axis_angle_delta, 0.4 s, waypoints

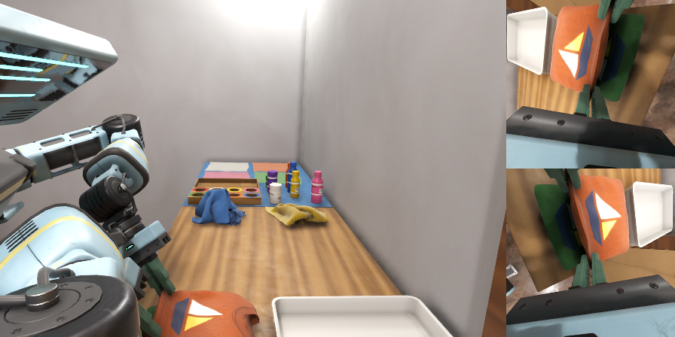R 426 -81 84, 59 4 -81, 80 -21 57, 6. L 455 38 82, 49 -32 -81, -80 20 -56, 6. Base. Camera 445 -569 455, 28 94 -22, 96 -28 2

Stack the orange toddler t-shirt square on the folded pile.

right position: -1.8 0.4 -1.3; rotation: -0.33 -0.94 -0.07 1.6; gripper: 0.5
left position: -1.8 0.4 -1.2; rotation: -0.44 -0.90 -0.02 1.5; gripper: 0.0
base: 0.0 0.0 0.0
